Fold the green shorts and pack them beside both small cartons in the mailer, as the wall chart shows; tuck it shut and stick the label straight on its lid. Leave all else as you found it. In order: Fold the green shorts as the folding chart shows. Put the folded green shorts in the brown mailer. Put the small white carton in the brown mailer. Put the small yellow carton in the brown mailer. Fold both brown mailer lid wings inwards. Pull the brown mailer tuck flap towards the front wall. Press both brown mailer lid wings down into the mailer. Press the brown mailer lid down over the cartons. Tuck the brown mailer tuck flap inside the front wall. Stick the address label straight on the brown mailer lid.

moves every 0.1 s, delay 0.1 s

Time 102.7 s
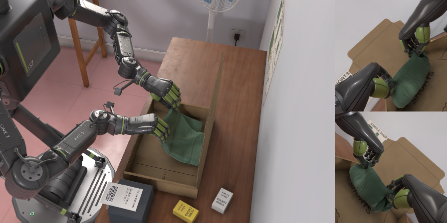C547 R494735444561579494579441518000t519548622i531558626m504556625r487550621l473552609e408694376 L502735476556579476440559554000t520454622i516439626m504444624r487449622l472446609e442710576

R486507503502500507500 L486508503502500506500
R487508503502500506500 L487508503502500507500
R488507503502500506500 L488507503502500507500
R489506503501499506500 L489506503502500506500
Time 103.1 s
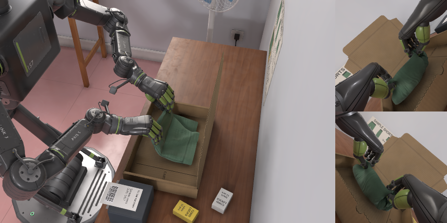C547 R487740445551586496585450516000t519548622i531558626m504556625r487550621l473552609e406695376 L495740477546586478434550556000t520454622i516439626m504444624r487449622l472446609e442708578

R490505503501499506500 L490505503502500506500
R491504502502500506500 L491504503501500505500
R492503502502500505500e502496499 L493504502501500505500
R493503501501500504500 L494504502501500505500
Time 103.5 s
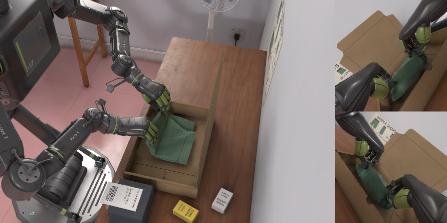C547 R483742446544590498589456515000t519548622i531558626m504556625r487550621l473552609e406694375 L491742478540589480431544557000t520454622i516439626m504444624r487449622l472446609e442708578

R494502501501500504500 L494502501501500504500
R495502501501500504500 L495502501501500503500
R496501501500500503500 L496502501501500503500
R496501501500500502500 L497501501
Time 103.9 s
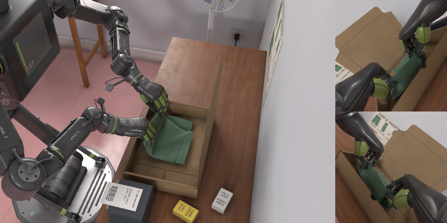C547 R480744447538592500591462515000t519548622i531558626m504556625r487550621l473552609e407693375 L489744479533592481428538558000t520454622i516439626m504444624r487449622l472446609e442707579

L498500501501500501500
hold
hold
R500497499 L500496500499499499500
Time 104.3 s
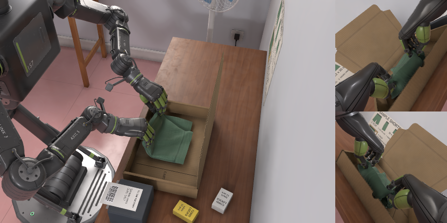C547 R480745447537593500592463515000t519548622i531558626m504556625r487550621l473552609e407693375 L488745479532593482427536558000t520454622i516439626m504444624r487449622l472446609e443707579

R502494499500500499500 L502493499
R503492499500500498500 L502492499500500498500
R503492499499500497500 L503492499500500497500
R503491499499500497500 L503491499499500497500
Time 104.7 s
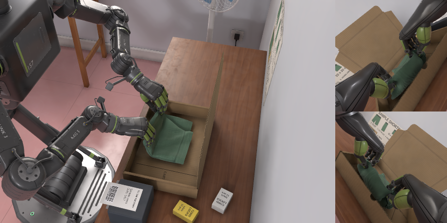C547 R481743447539592500591462515000t519548622i531558626m504556625r487550621l473552609e407693375 L489743479534592482428538558000t520454622i516439626m504444624r487449622l472446609e443707578

R503490499499500497500 L504490499499500497500
R504489498499500497500 L505490499499500497500
R505489498500500497500 L505490499499500497500
R505489498499500497500 L505489499499500497500
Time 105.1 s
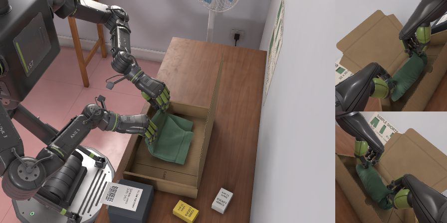C547 R483738446543590498589458515000t519548622i531558626m504556625r487550621l473552609e407692374 L492739478538590480430542557000t520454622i516439626m504444624r487449622l472446609e444706578

R505489498499500496500 L506488498499500496500e505495499
R506489499499500496500 L506488498499500496500
R507488498499500496500e503494499 L506488499499500496500
R508487498499500496500e504493499 L507487498499500496500
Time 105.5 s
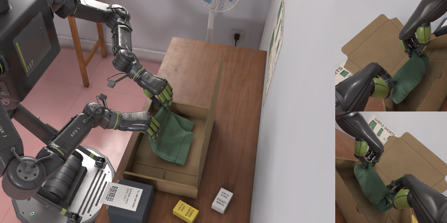C547 R486734445548588497587453516000t519548622i531558626m504556625r487550621l473552609e408690374 L495734477543588479432547557000t520454622i516439626m504444624r487449622l472446609e445704578

R508487497499500496500 L508487498499500496500
R508487497499500495500 L509487498499500495500
R508485497499500495500 L509485498499500495500
R509484497498500495500 L510484497499499495500
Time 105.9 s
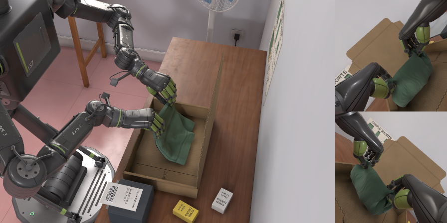C547 R491728444554584496584448516000t519548622i531558626m504556625r487550621l473552609e409688374 L499729476549584477436552556000t520454622i516439626m504444624r487449622l472446609e447703577

R510483497498500495500 L511483497498499494500
R511482497499500494500 L511482498498500494500
R512481497499500494500e504493500 L512480497499500494500
R513480496498500494500e505491500 L513480497499500494500
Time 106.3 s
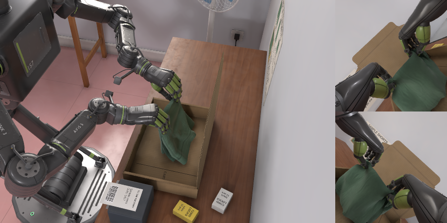C547 R495722443559580494580442517000t519548622i531558626m504556625r487550621l473552609e410687374 L504722475555580476439558554000t520454622i516439626m504444624r487449622l472446609e448703576

R513481496498500494500e504494501 L513481497498500494500
R514485496499500494500e504497502 L514485496498500494500
R515488496499500494500 L515488496498500495500
R515492496499500495500 L515492496499500495500
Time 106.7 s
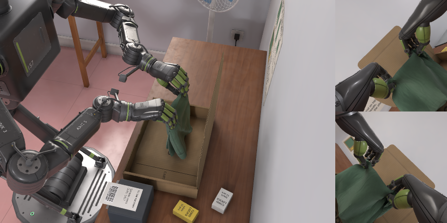C547 R502714441566574492574436519000t519548622i531558626m504556625r487550621l473552609e412684375 L510714473562574474445564553000t520454622i516439626m504444624r487449622l472446609e450702574

R515496495499500496500 L516496496499500496500
R517499495499500497500 L517499495499500496500
R519500495499500496500 L519499495499500496500e504501490
R519500495499500496500 L520499495499499497500e505500490
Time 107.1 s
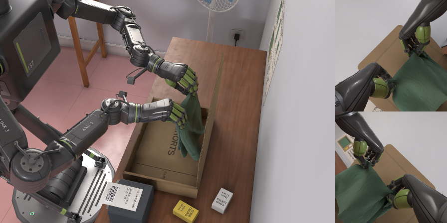C547 R511712439571570491570431520000t519548622i531558626m504556625r487550621l473552609e414686377 L519713471566570473450569552000t520454622i516439626m504444624r487449622l472446609e452702570

R519500494499500497500 L519499495499500497500e504501489
R517499495499500497500 L516500496499500497500e503502490
R513499496 L513500497499500497500e503502491
R508501497 L509501498
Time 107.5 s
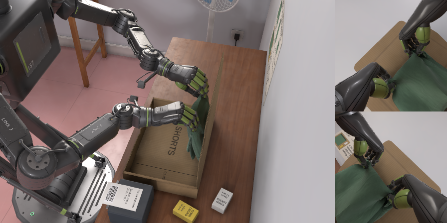C547 R520713437574566490567429521000t519548622i531558626m504556625r487550621l473552609e416686380 L528713469569566472452571551000t520454622i516439626m504444624r487449622l472446609e454703566

R504503499500500499500 L505503499
R502509499 L502508500
R501514499e500507504 L501514500
R500519499e500509505 L501519500
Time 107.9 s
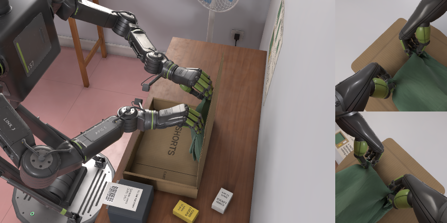C547 R522715436575566490566428521000t519548622i531558626m504556625r487550621l473552609e417688381 L530715468570566472453572551000t520454622i516439626m504444624r487449622l472446609e453704564

R500521500e499512506 L501521500
R500521500e499513507 L500521500
R500518500e499511506 L500518500
R498514500 L499513500
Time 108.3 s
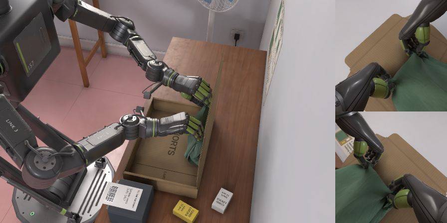C547 R523726436575566490566428521000t519548622i531558626m504556625r487550621l473552609e416694384 L531726468570566472453572551000t520454622i516439626m504444624r487449622l472446609e449710562

R497508500 L497508501
R493503501 L493503502
R489501503500500501500 L489501503500500501500
R484500504 L485500505
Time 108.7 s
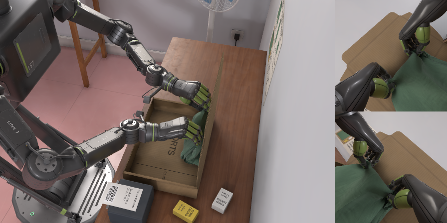C547 R521729436575566490566428521000t519548622i531558626m504556625r487550621l473552609e415696383 L529729468570566472453572551000t520454622i516439626m504444624r487449622l472446609e447712563

R482500504500500501500 L482500505501499501500
R482500504500500502500 L482501505501499502500
R483500504501500502500e496497495 L484501505501500502500
R485501504501500502500 L485501504501500502500
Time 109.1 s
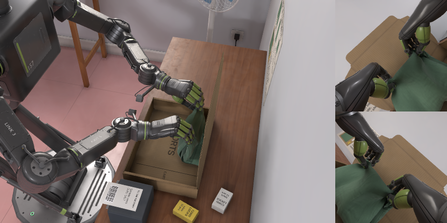C547 R515730438573567490568429521000t519548622i531558626m504556625r487550621l473552609e412696382 L523730470568568473451570551000t520454622i516439626m504444624r487449622l472446609e445713566

R487501503500500502500 L486502504500500502500
R487503503500500503500 L487503504500500503500
R487503503501500503500 L488502503501500503500e500497506
R488503503501499503500 L488503503501500502500e500497506
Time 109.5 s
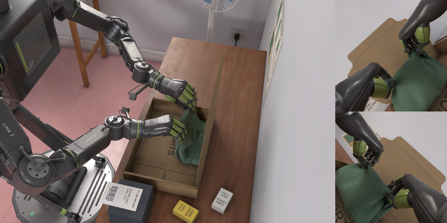C547 R509731439571570491570432520000t519548622i531558626m504556625r487550621l473552609e411696380 L517731472566570473449568552000t520454622i516439626m504444624r487449622l472446609e443713569

R488503503 L489503503501500502500
R488503503500500502500 L488503503501500503500
R488503503501500503500 L488504504501500503500
R488504503501500504500 L488504503501500503500
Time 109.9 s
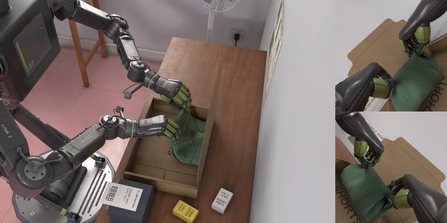C547 R503734441568573492573435520000t519548622i531558626m504556625r487550621l473552609e409696378 L511733473563574474446565553000t520454622i516439626m504444624r487449622l472446609e442712572

R488504503501500504500 L489504503501500503500
R488504503501500503500 L489504503501500503500
R489505502501500503500 L489505503501500504500
R490504502501500503500e500498499 L490505503501499503500
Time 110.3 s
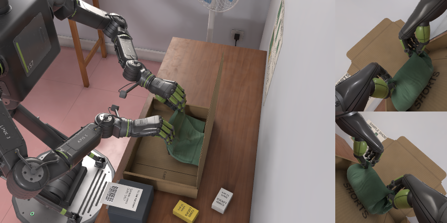C547 R498736442563577493577438518000t519548622i531558626m504556625r487550621l473552609e407697378 L506736474559577475443561554000t520454622i516439626m504444624r487449622l472446609e441712574

R490504502501500503500 L490505503501499503500
R491504502501500503500 L491504502500500503500
R492504502500500503500 L492503502501500503500
R492503502500500503500 L493503502501500503500
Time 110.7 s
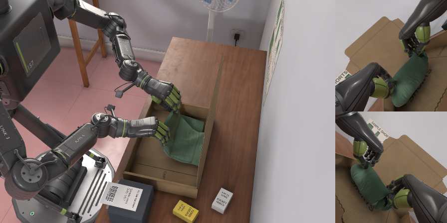C547 R494738443560580494579441518000t519548622i531558626m504556625r487550621l473552609e407697377 L503738475555580476440559554000t520454622i516439626m504444624r487449622l472446609e440712575

R492503502501500503500 L493503502501500503500
R493503502501500503500 L493503502501500503500
R494503501501500503500 L494503502500500503500
R494503501501500503500 L495503502500500503500
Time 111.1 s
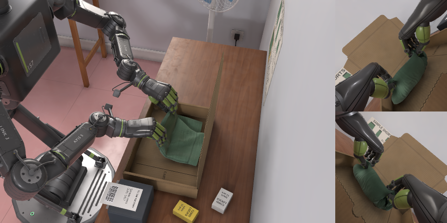C547 R491741444556583495582445517000t519548622i531558626m504556625r487550621l473552609e406697377 L499741476551583477437554555000t520454622i516439626m504444624r487449622l472446609e440712576

R494503501501500503500 L495503501501500503500
R495502501500500503500 L495502501501500503500
R495502501500500503500 L495502501501500502500
R496501501501500502500 L496502502501500502500
